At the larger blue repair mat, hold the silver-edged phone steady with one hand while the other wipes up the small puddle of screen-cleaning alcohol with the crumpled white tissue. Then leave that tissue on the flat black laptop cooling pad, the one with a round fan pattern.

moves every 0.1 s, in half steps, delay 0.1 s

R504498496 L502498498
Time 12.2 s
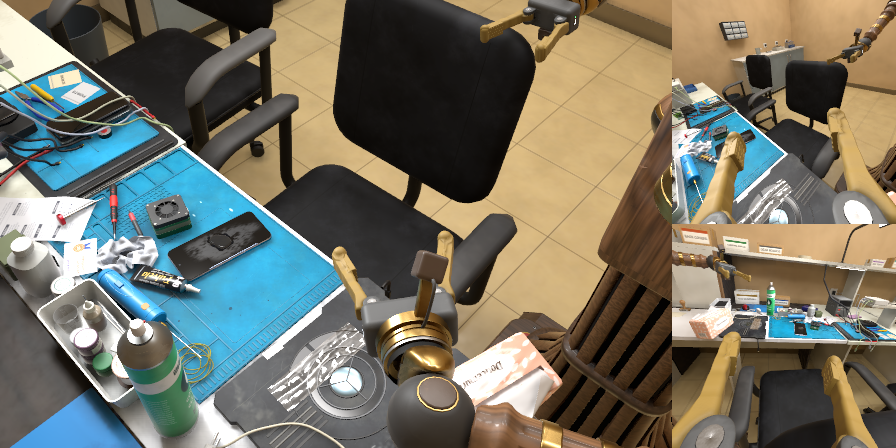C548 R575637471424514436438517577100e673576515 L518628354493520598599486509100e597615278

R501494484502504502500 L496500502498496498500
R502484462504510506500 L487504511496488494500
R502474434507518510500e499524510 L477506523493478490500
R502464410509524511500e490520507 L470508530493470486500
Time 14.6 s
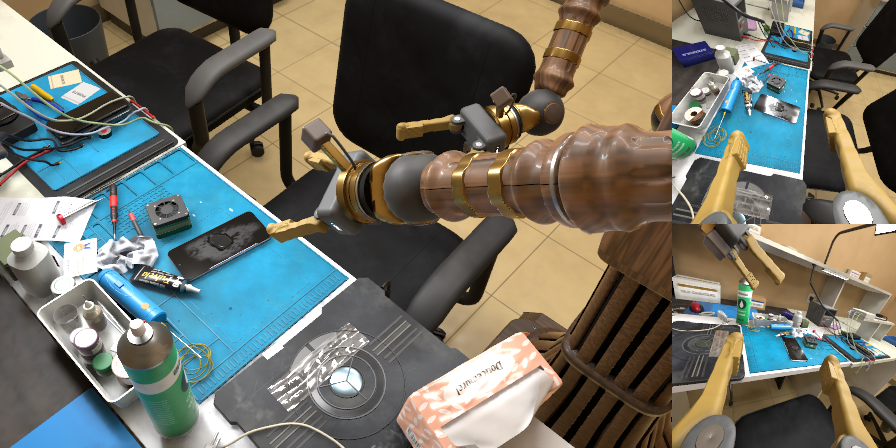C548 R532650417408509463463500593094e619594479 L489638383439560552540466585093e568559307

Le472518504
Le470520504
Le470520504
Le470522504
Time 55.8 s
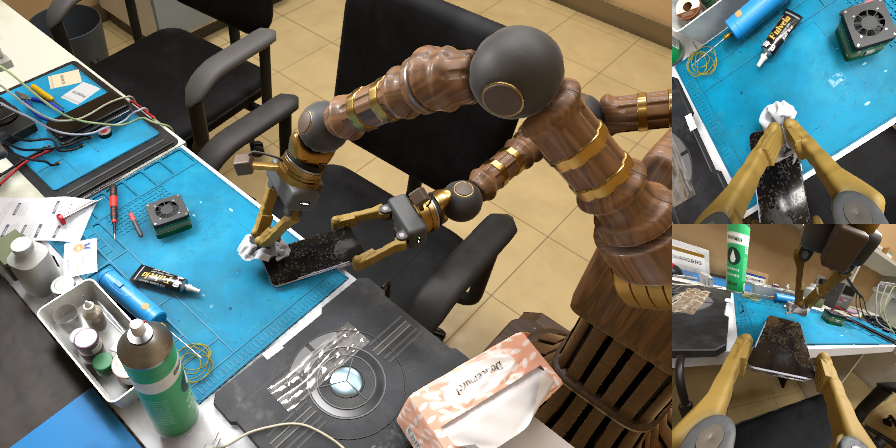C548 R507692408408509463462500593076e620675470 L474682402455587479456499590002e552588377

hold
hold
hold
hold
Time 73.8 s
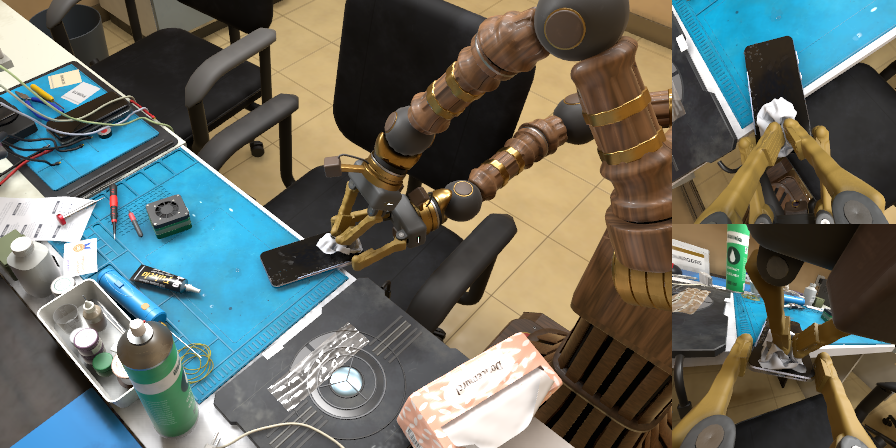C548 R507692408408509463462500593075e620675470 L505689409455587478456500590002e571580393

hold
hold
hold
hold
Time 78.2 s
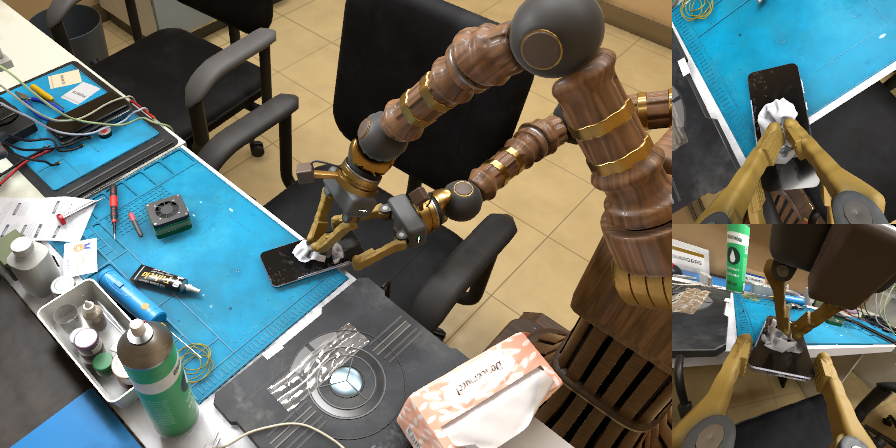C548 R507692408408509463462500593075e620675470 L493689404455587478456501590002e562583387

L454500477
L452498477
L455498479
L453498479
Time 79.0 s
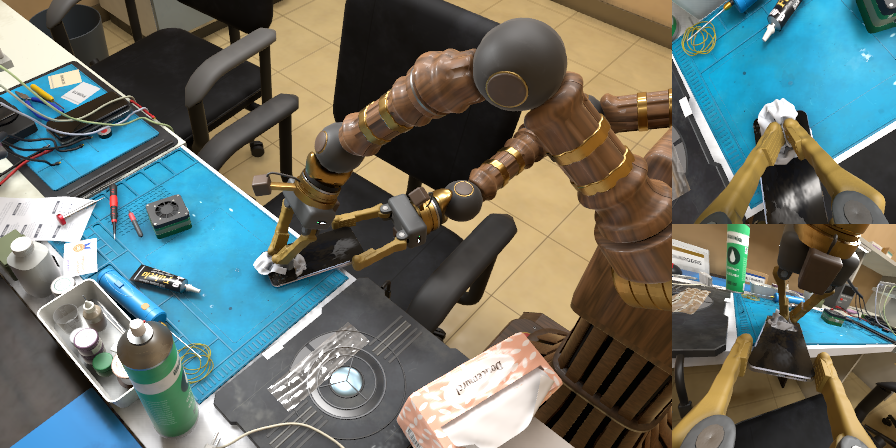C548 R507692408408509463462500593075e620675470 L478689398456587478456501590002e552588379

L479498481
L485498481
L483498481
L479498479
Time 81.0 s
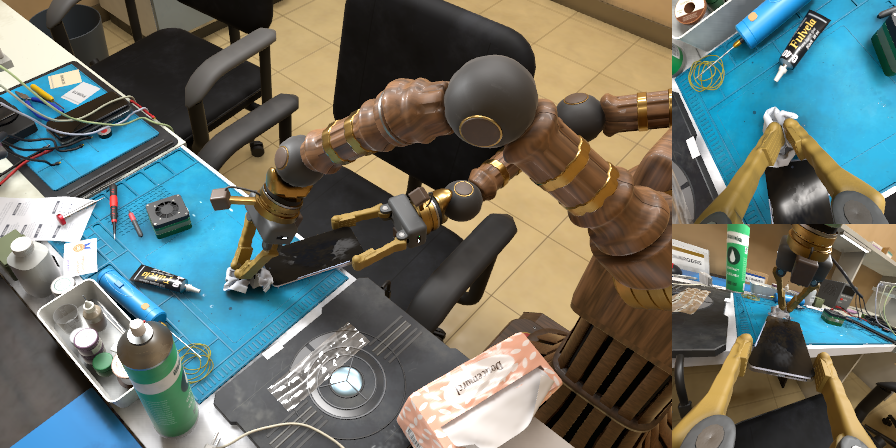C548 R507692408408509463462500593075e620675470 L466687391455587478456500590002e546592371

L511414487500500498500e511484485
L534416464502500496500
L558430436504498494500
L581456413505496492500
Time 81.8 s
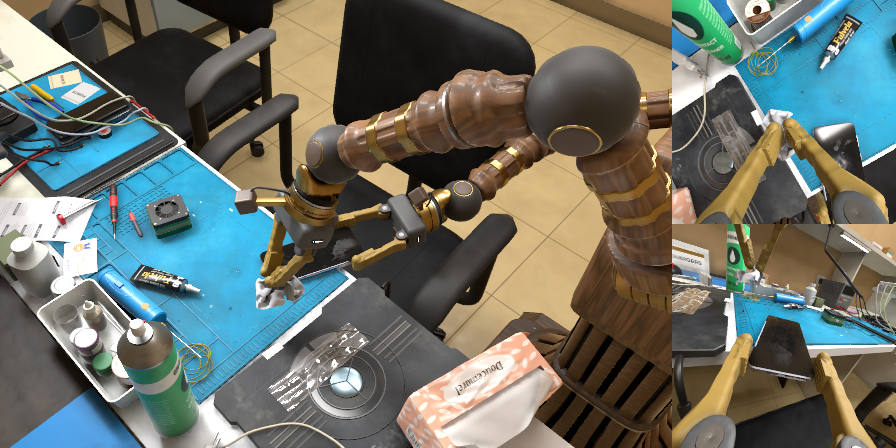C548 R507692408408509463462500593075e620675470 L484672371462590481454500589002e561577349

L596522396505496488500e536484468
L590528404503496488500e532482498
L583530411503496490500e521482523
L569538425e504492530
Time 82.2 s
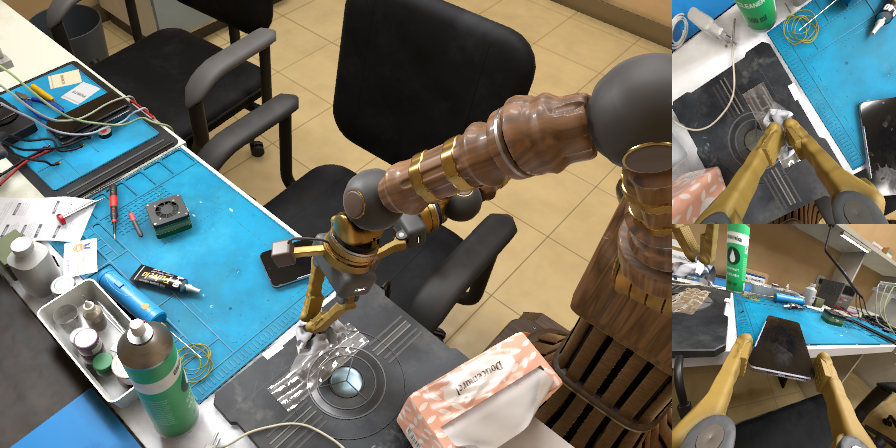C548 R507692408408509463462500593075e620675470 L498677356468593483453500588002e570573343

L558542438502496496500e490500527
L543544453502498498500e474510528
L534546466
L526546474
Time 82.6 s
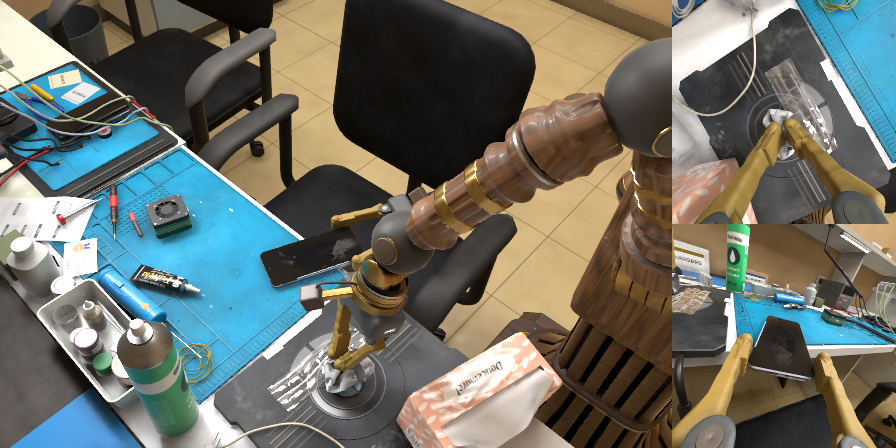C548 R507692408408509463462500593075e620675470 L506684348470594484452500588002e571572346

L521540481
hold
L509512491
hold
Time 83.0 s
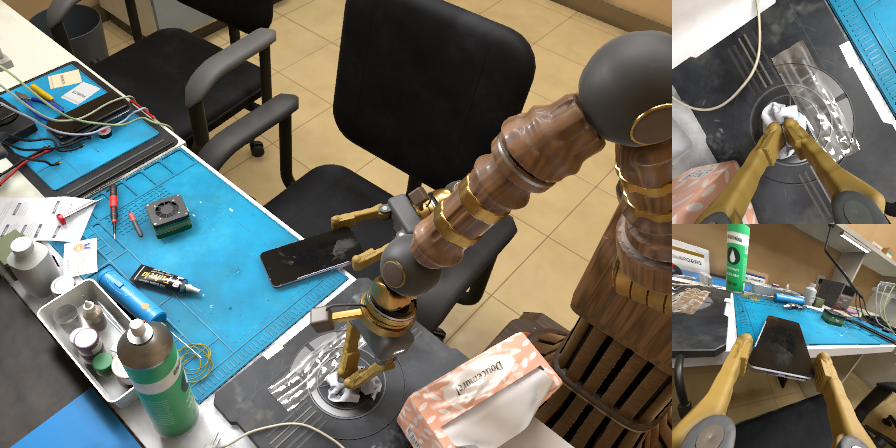C548 R507692408408509463462500593075e620675470 L508689345470594483452500587002e568573350

hold
hold
hold
hold
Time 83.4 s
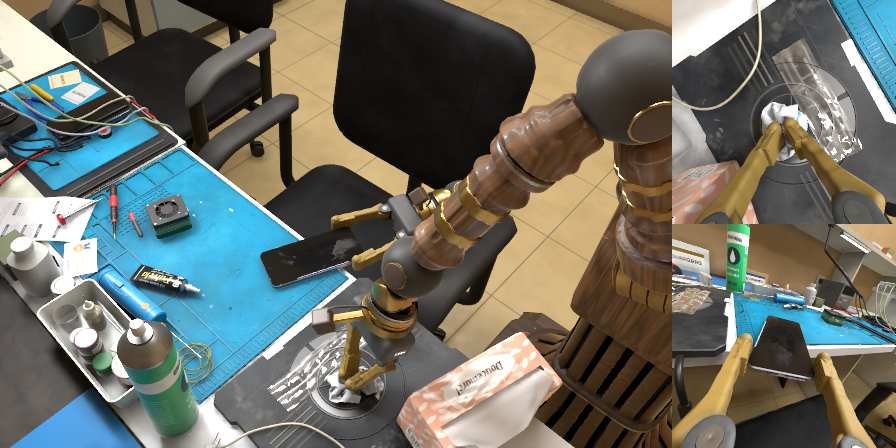C548 R507692408408509463462500593075e620675470 L508689345470594483452500587002e568573350

hold
L498500498
hold
hold
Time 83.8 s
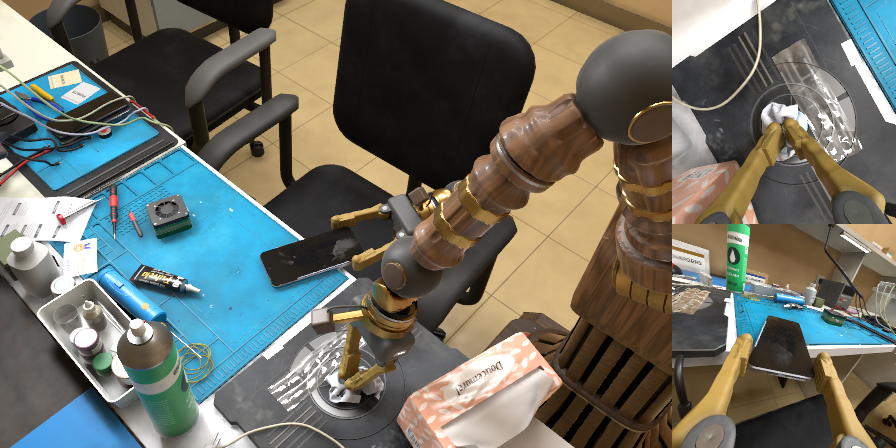C548 R507692408408509463462500593075e620675470 L508689345470594483452500587002e568573350

hold
hold
hold
hold
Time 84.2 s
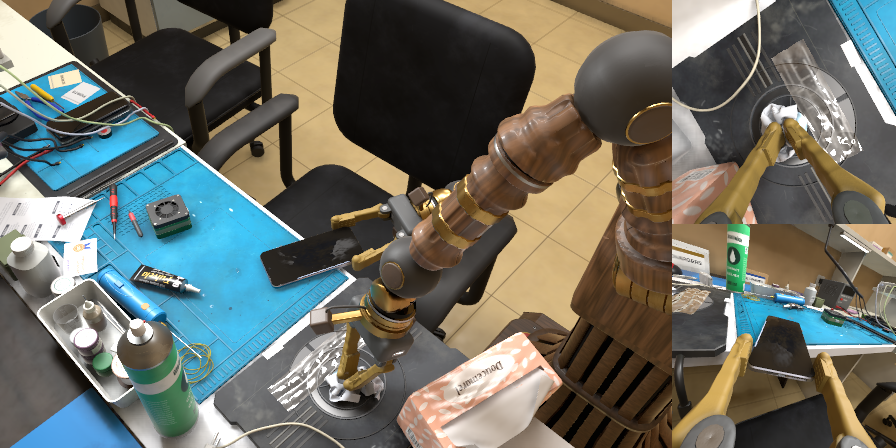C548 R507692408408509463462500593075e620675470 L508689345470594483452500587002e568574350

hold
L502498496500500500523
hold
hold
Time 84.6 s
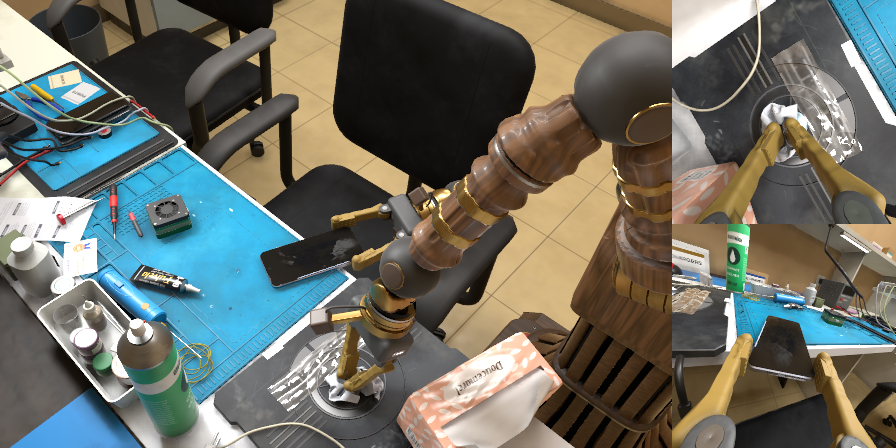C548 R507692408408509463462500593075e620675470 L508689345470594483452500587019e568574350

hold
L502500498
hold
L502500498500500500520
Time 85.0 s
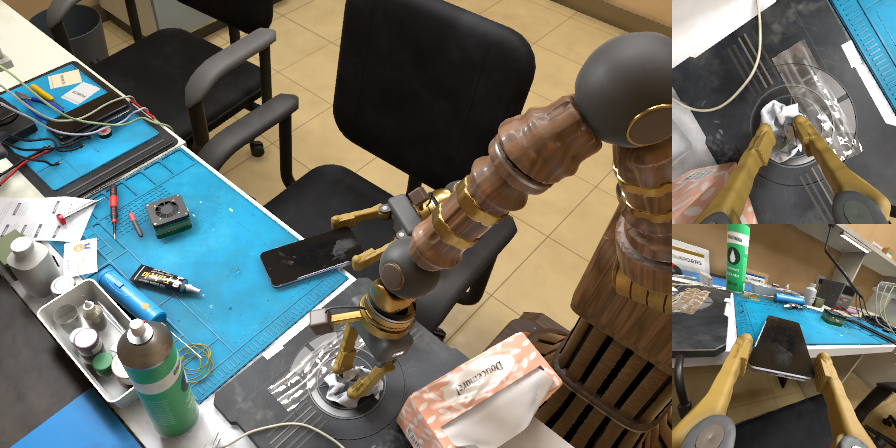C548 R507692408408509463462500593075e620675470 L508689345470594483451500587025e568574350

hold
hold
hold
hold
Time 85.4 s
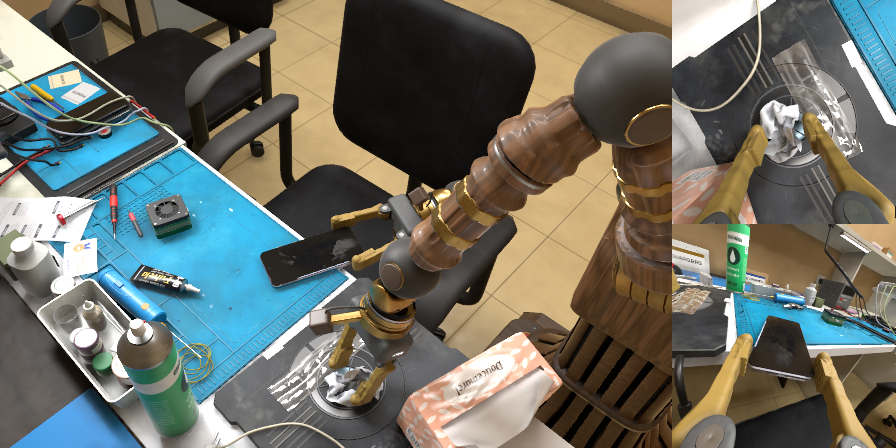C548 R507692408408509463462500593075e620675470 L508690345471594483451500587045e568574349

hold
L504486498
L504468498
L502442504500500502506e526488492
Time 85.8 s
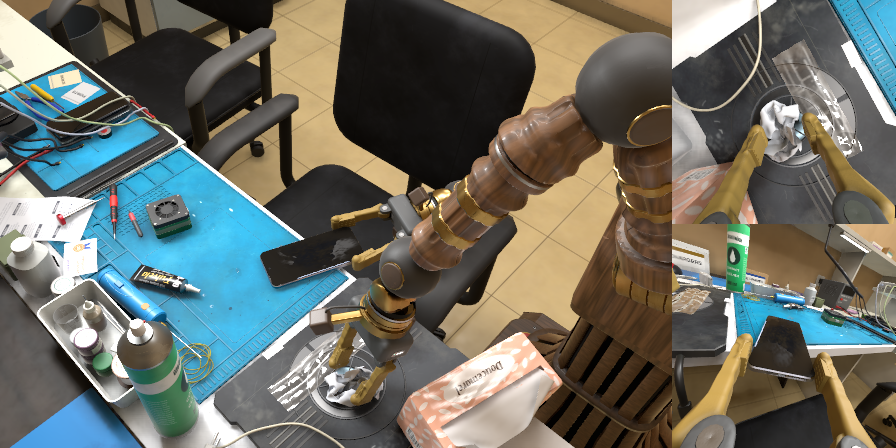C548 R507692408408509462462500593075e620675470 L508688345471594483451500587045e569573348

L499422514498502502500e538478526
L497418542498504502514e536478564
L493430583498506502500e522484589
L491452615498508504508
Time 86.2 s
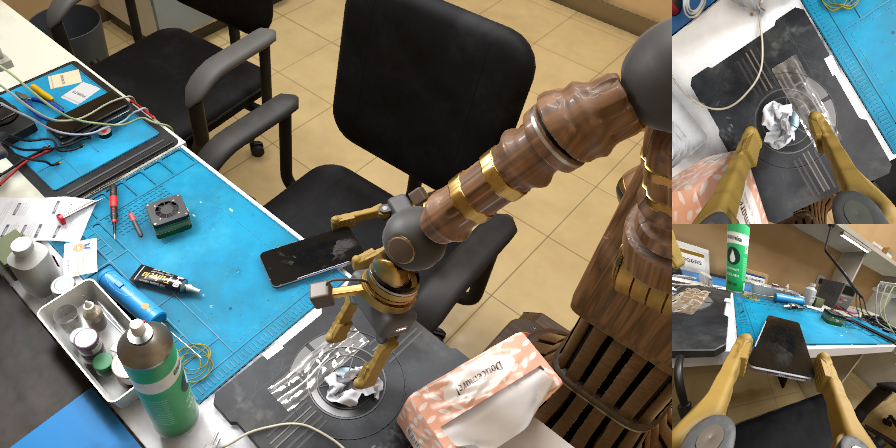C548 R507692408408509463462500593075e620675470 L507676351469594483453501588060e578569352

L489472637498510506500
L487488643498510506507
L487500645498510506500e466524594
L487506641498510506506e459528585
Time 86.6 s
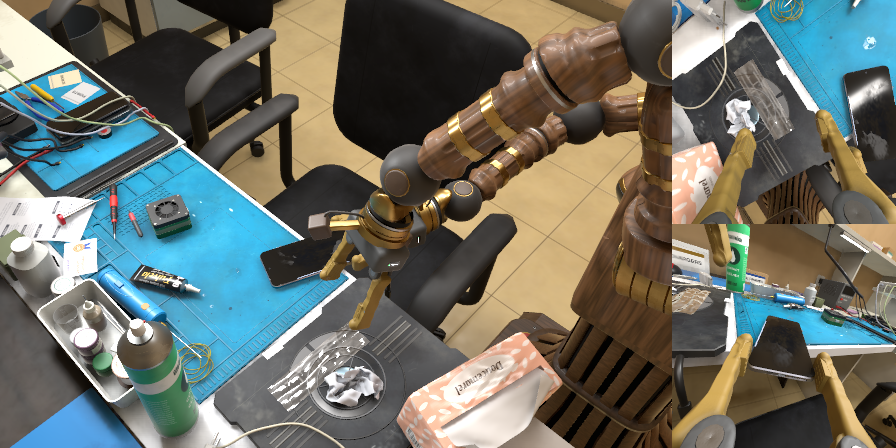C548 R507692408408509463462500593075e620675470 L505673373465592483457501590075e579568367

L488510633498508506500e452532569
L487512619498508506504e452536569
L487516605500506504500
L486520589500506504500
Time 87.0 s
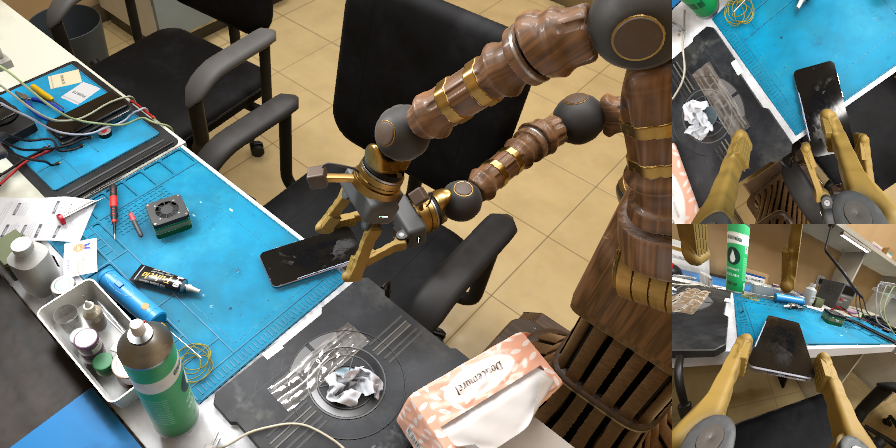C548 R507692408408509463462500593075e620675470 L503675393462591483461501592085e576571376

L484528571
L483530555e447544549
L486530539e446542537
L490524525
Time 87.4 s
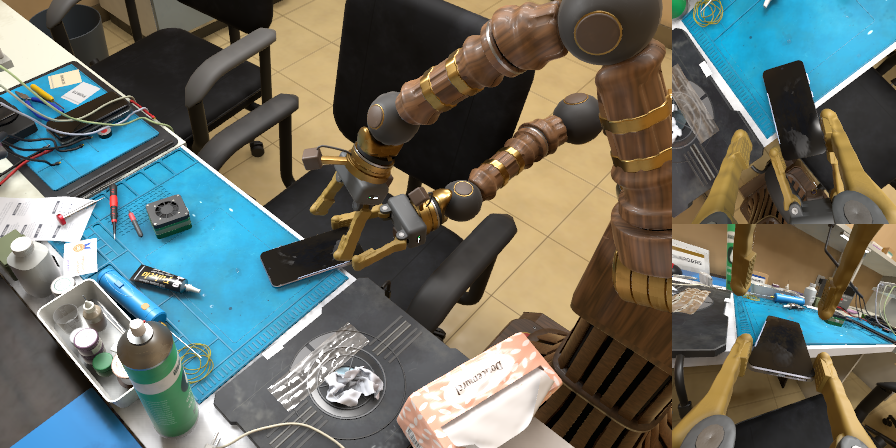C548 R507692408408509463462500593075e620675470 L500680403461591483462501593085e571576383

hold
hold
hold
hold
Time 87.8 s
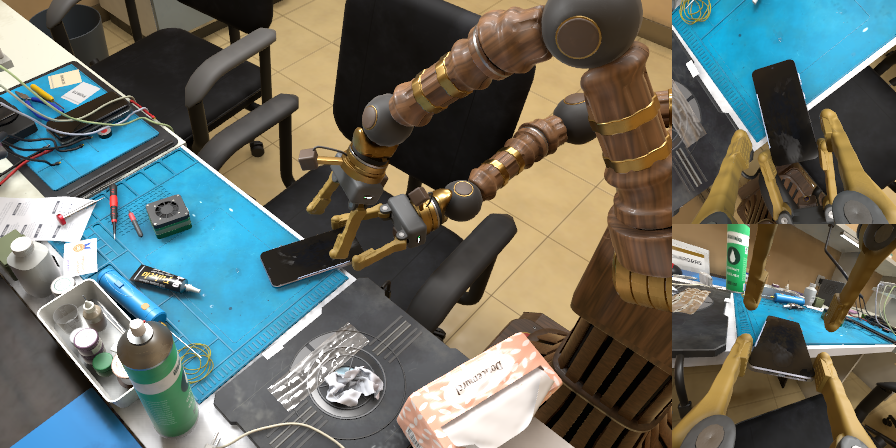C548 R507692408408509463462500593075e620675470 L499682405461591484462501593085e570577384

L494512496
L488528495
L482540493
L482542493
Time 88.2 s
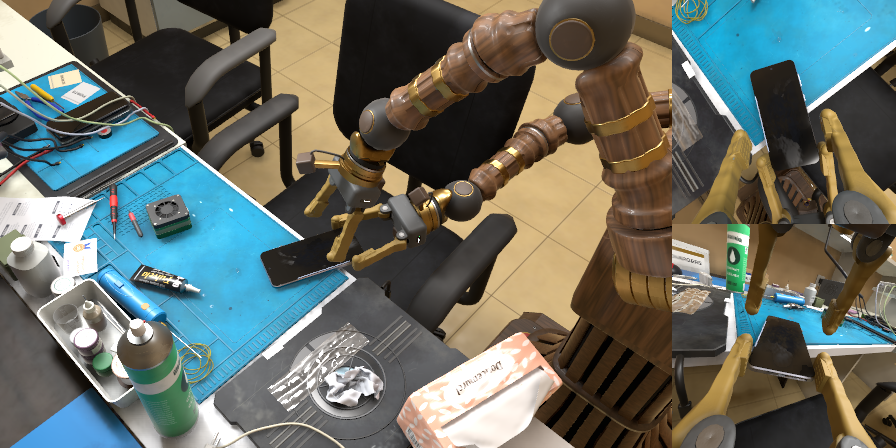C548 R507692408408509463462500593075e620675470 L497685405461591484462501593085e567579386

L484538493
L488534493
L490526495
L492520495
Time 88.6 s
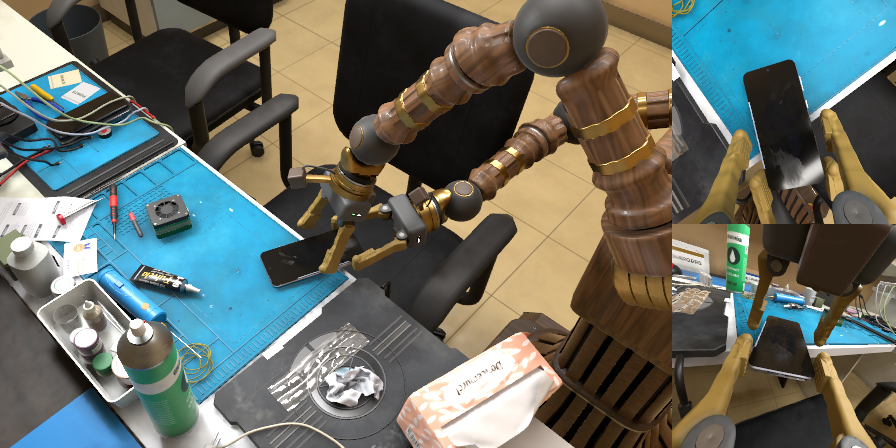C548 R507692408408509463462500593075e620675470 L495691404461591484462500593085e563583388

L496512496
hold
hold
L502500498502500500497
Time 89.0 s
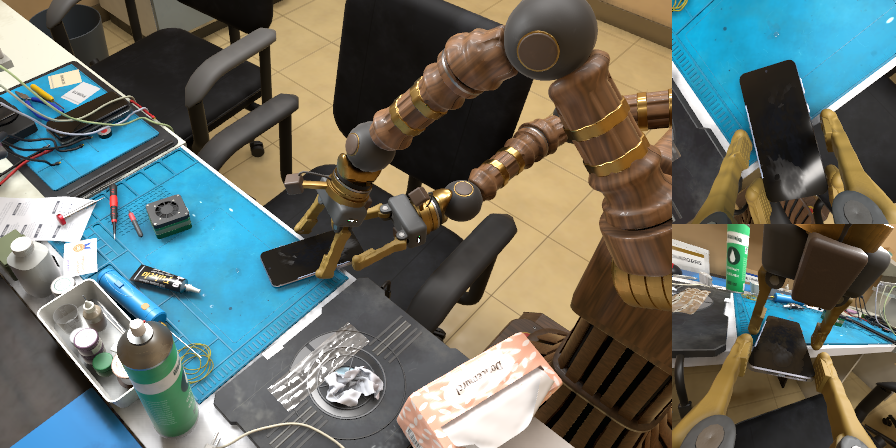C548 R507692408408509463462500593075e620675470 L494693404461591484462500593085e562584389

hold
L504498498502500500494
hold
hold
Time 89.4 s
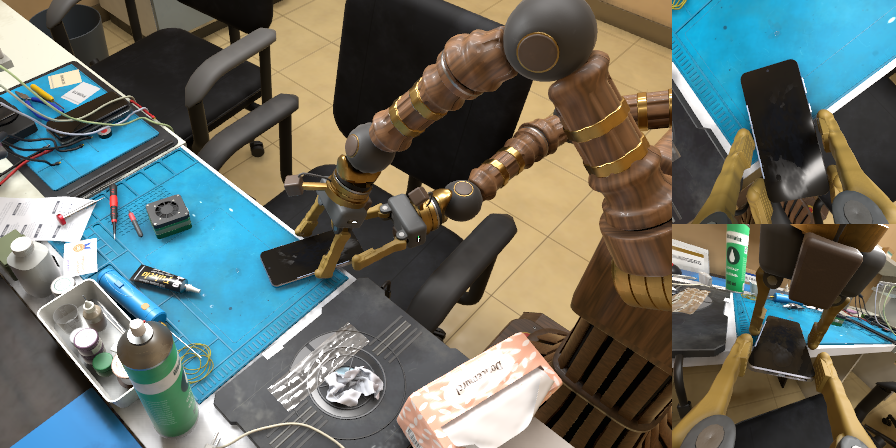C548 R507692408408509463463500593075e620675470 L494693403461591484462500593078e562584388

hold
L502498500500500500496
hold
L502498502500500502497
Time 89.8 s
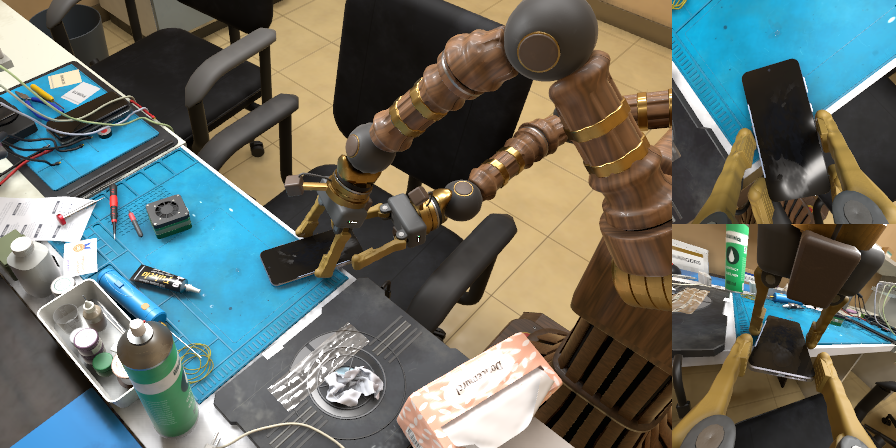C548 R507692408408509463463500593075e620675470 L494693403461591484462500593075e562584388

hold
hold
L502498502500500500496
L502498502500500500509
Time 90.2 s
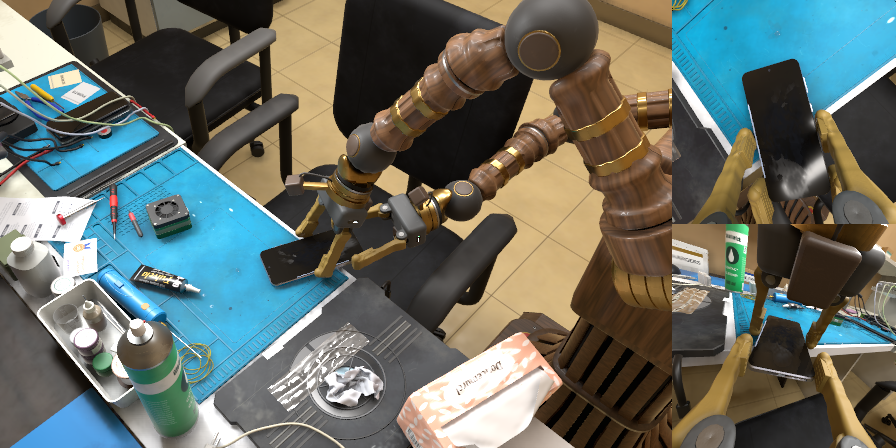C548 R507692408407509463463500593075e620675470 L494693403461591484462500593074e562584389

hold
hold
hold
hold
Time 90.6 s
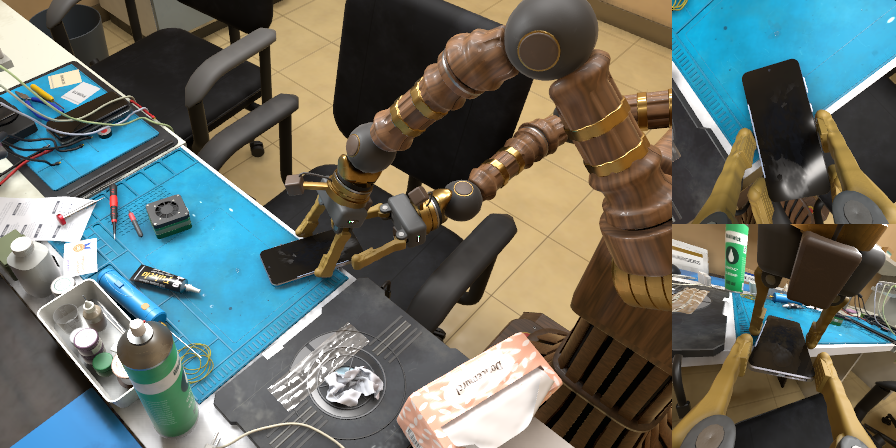C548 R507692408407509463463500593075e620675470 L494693404461591484462500593075e562584389

R504496494500498500507
hold
R504496496 L502498500
hold
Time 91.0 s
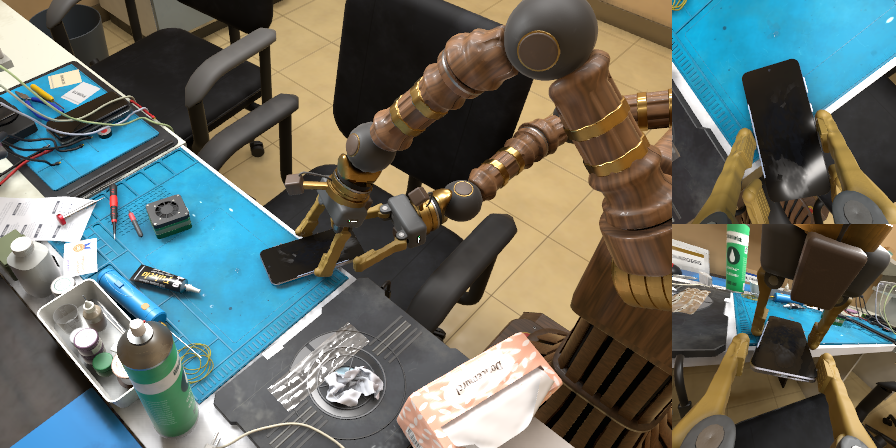C548 R507692408408509463462500593083e620675470 L494693404461591484462500593075e562584389

R504496498500500500509
hold
hold
hold
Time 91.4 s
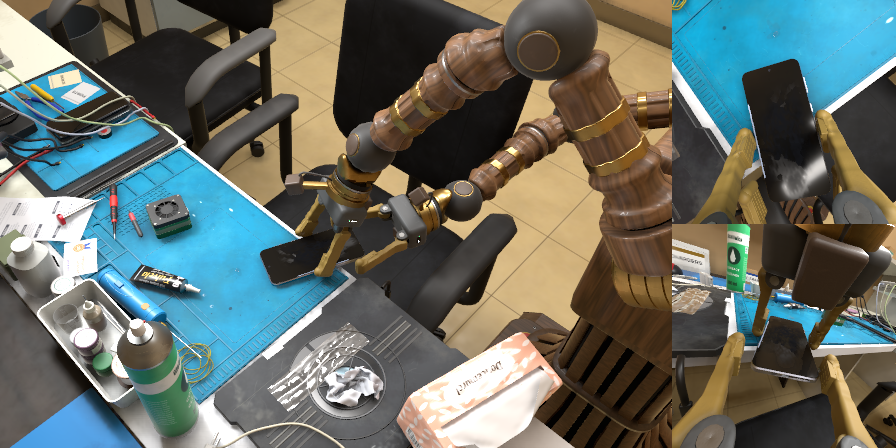C548 R507692408408509462462500593092e620675470 L494693404461591484462500593075e562584389

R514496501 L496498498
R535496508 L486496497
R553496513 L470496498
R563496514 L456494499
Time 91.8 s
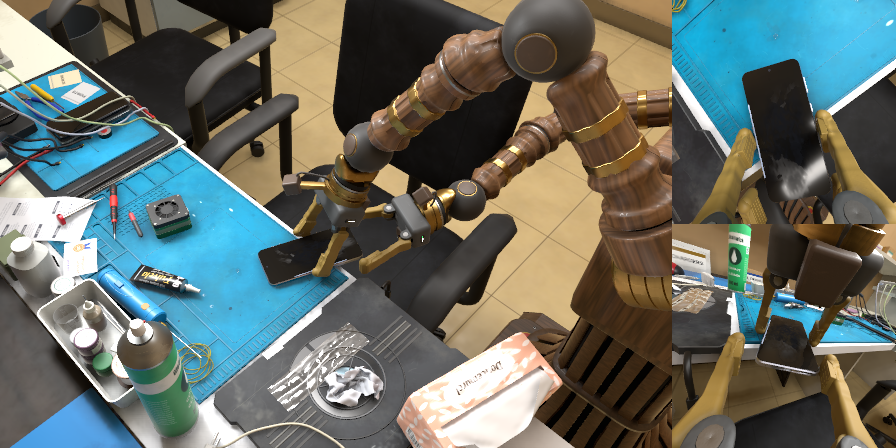C548 R511692409408509463462500593092e621674474 L492693404461591484462500593075e561585388

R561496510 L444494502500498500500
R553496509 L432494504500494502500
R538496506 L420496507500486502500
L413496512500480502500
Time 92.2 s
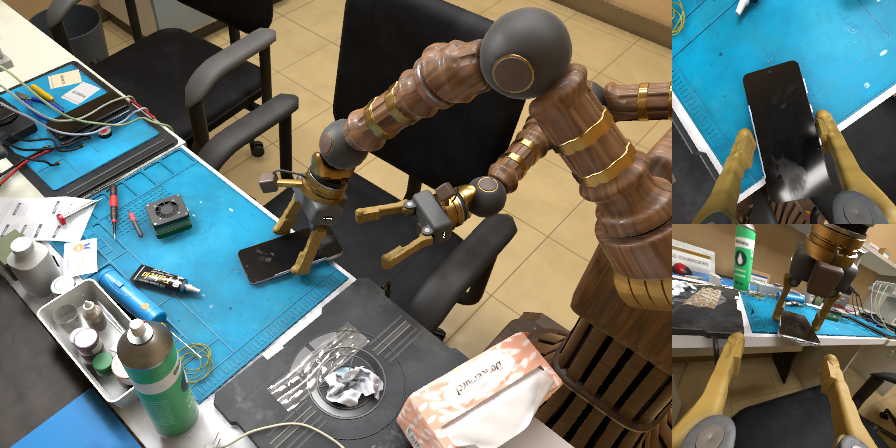C548 R519691411408509463462500593092e625674481 L481692405462591483459500591077e554589385

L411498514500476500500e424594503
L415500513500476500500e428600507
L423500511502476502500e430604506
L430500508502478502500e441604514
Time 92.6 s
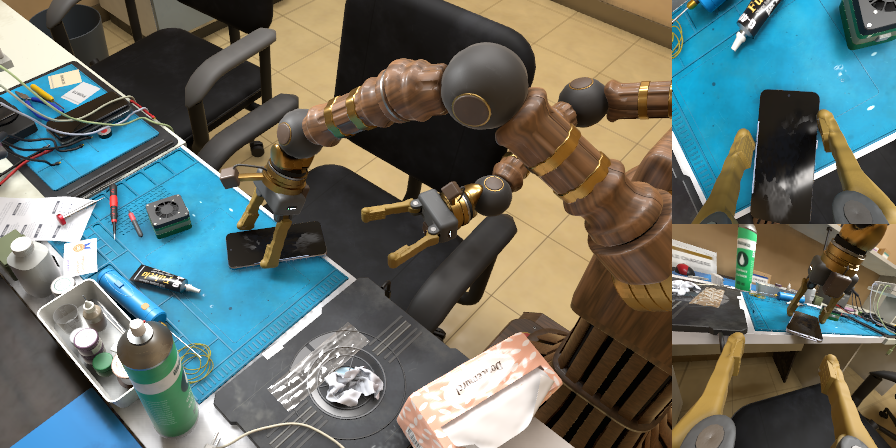C548 R520692411408509463462500593092e625674482 L467692407465591478448501585078e544600384

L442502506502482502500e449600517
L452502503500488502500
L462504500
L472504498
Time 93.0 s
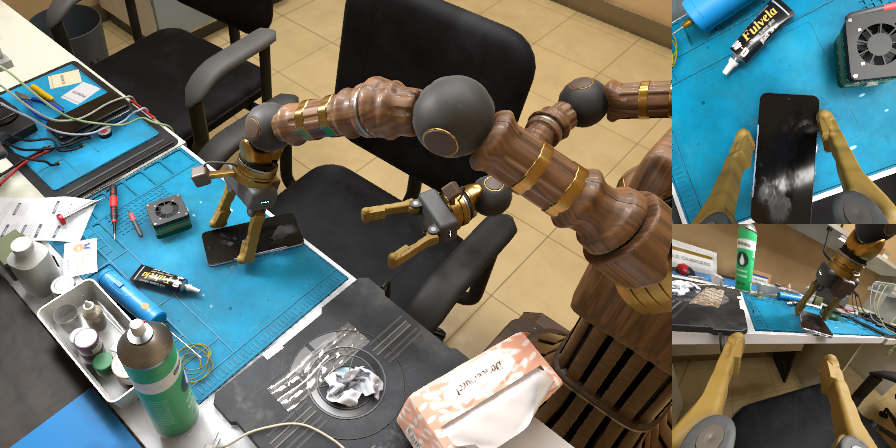C548 R520692411408509463462500593092e626674482 L458692409467591475441500581078e539609385

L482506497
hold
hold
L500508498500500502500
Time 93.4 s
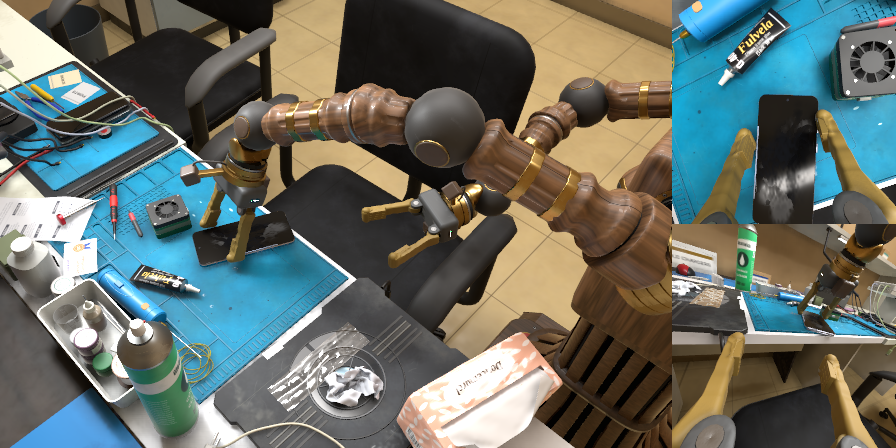C548 R520691411408509463462500593092e626674482 L456692409467591475441501580076e538612385

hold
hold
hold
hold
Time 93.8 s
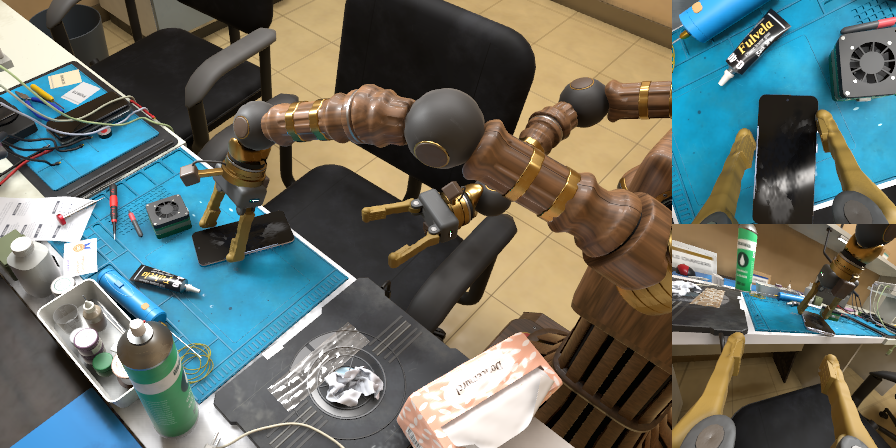C548 R520691411408509463462500593092e626674482 L456692409467591474440501580076e537613385

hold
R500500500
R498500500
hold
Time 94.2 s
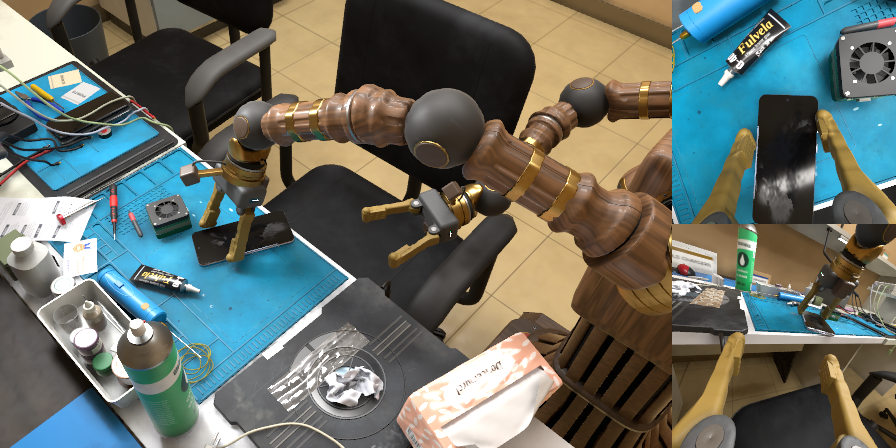C548 R520692411408509462462500593092e626674482 L456692409467591474440501580076e537613385

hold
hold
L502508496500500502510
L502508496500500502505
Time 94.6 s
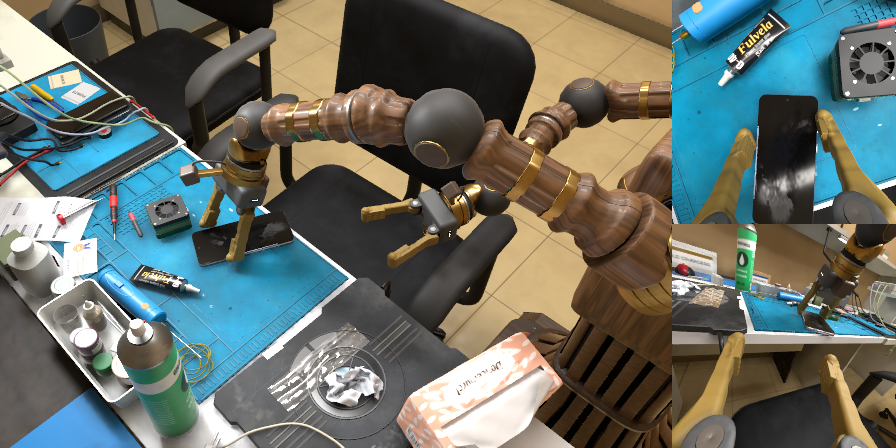C548 R520692411408509462462500593092e626674482 L456692409467591474440501580076e537613385

hold
hold
L508496498500500500508
hold
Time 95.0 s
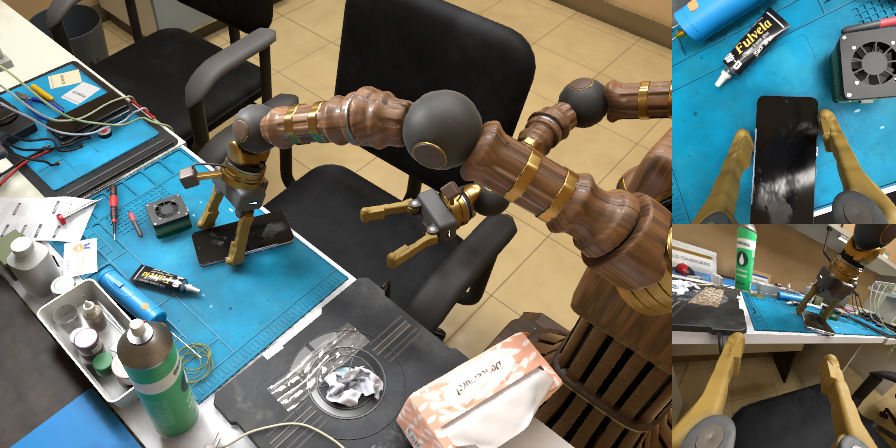C548 R520692411408509462462500593092e626674482 L455693409466591474440500580083e537613385

hold
hold
L506496498
L512482501
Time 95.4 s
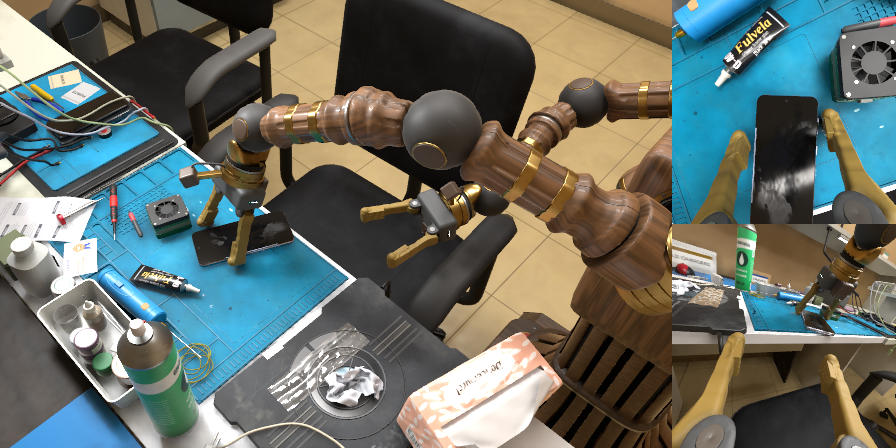C548 R520692411408509462462500593092e626674482 L455693409467591474440501580089e537613385

L518462507
L527440512
L531426516
L533424516
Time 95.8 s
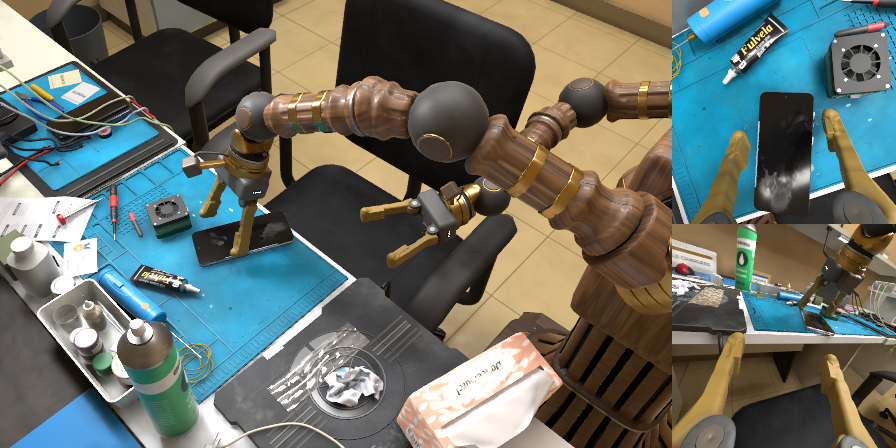C548 R520692411408509462462500593092e626674482 L458686411466591475440500580089e540608385

L533426516
L529434514
L525444512
L518460507
